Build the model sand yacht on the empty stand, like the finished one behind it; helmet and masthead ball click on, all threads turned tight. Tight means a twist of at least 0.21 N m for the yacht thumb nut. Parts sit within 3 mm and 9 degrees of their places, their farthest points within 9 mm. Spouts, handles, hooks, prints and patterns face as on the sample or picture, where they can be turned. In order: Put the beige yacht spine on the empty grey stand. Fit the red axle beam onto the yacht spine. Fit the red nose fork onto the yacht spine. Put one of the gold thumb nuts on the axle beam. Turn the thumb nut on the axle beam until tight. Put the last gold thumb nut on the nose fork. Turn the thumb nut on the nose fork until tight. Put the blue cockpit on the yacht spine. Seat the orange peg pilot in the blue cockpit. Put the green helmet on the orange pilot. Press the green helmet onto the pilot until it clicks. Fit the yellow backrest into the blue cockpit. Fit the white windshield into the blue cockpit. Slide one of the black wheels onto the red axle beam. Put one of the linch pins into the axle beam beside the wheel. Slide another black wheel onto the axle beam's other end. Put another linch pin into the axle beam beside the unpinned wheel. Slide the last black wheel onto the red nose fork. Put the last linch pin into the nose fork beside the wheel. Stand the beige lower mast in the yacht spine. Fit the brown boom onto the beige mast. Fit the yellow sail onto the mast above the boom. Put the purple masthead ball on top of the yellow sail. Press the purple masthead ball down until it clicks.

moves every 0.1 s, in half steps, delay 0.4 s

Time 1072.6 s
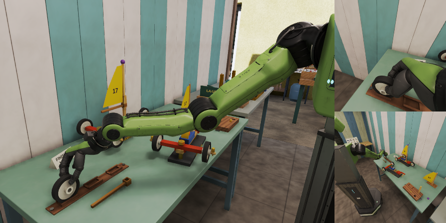C518 R424603400477591464416500554013t515534624i523562625m506561625r490540565e529553420

Rt501515495i499493497m499493497r500500498
Rt502521493i499491497m499490496r500500497
Rt502517494r500500497
Ri499491497m500492497r500500497
Rt501515495r500500497
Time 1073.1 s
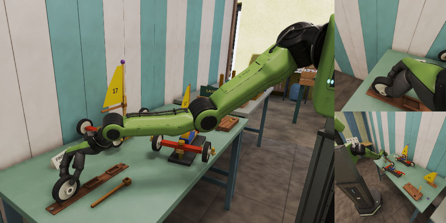C518 R424603400477591464416500554014t515532624i524561626m506562625r490540565e529553420

Rr500500497
Rr500501497
hold
R500496500
R500486500r500501498
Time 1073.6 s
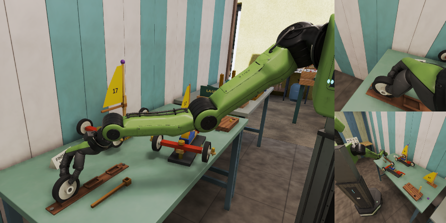C518 R424603400477591464416500554007t515537623i524559625m506560624r490541561e529553420

R500476500502500498500
R500472500
R500470500
R500472500502500500500
R500470496502498498500
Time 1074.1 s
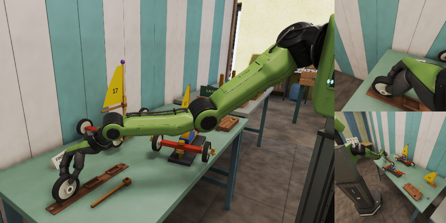C518 R424602400477591464416500554007t515537623i524559625m506560624r490542557e529553420

R501458486502496498500
R503446472504492498500
R509434453506486497500
R514424437508478497500
R519420430510474497500
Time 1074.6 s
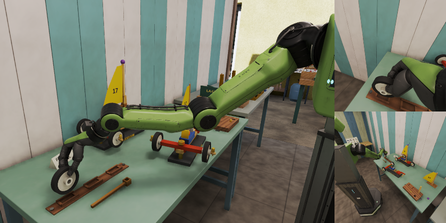C518 R424594400478592466415500553007t515537623i524559625m506560624r490542556e528553421

R524420426513470495500
R530420427513468495500
R534420427512466497500
R537420429512466499500
R539422434512466499500
